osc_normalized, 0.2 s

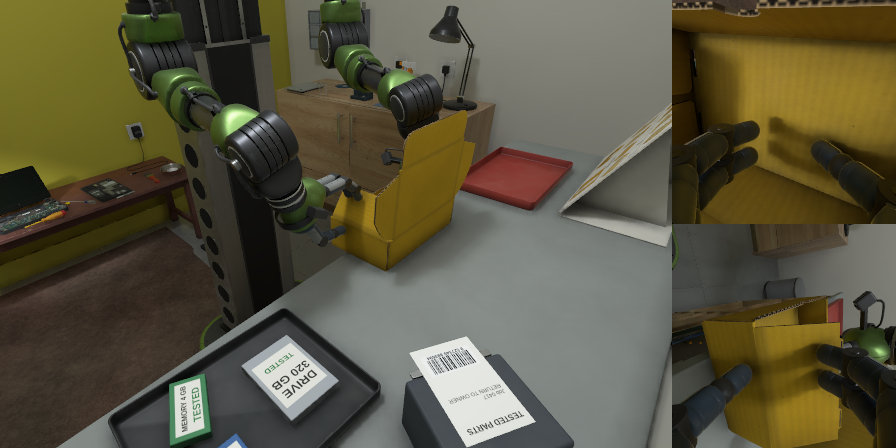R 384 -101 90, 1 87 -48, 0 48 87, 51, tips 0 -34 146, 12 33 147, -12 34 147. L 429 30 31, 5 -40 -92, 2 92 -40, 40, tips 0 30 145, 12 -28 147, -12 -28 146. Base. Camera 794 -556 435, -59 62 -52, 74 68 -3

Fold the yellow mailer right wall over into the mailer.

[0.004, 0.026, -0.013, -0.198, -0.001, 0.000, 0.20, 0.000, 0.000, 0.000, 0.000, 0.000, 0.000, 0.000, 0.000, 0.000, 0.004, -0.003, 0.000, 0.000, 0.000, 0.000, 0.09, 0.000, 0.003, 0.009, 0.000, 0.000, 0.000, 0.000, 0.000, 0.000, 0.000, 0.000, 0.000]
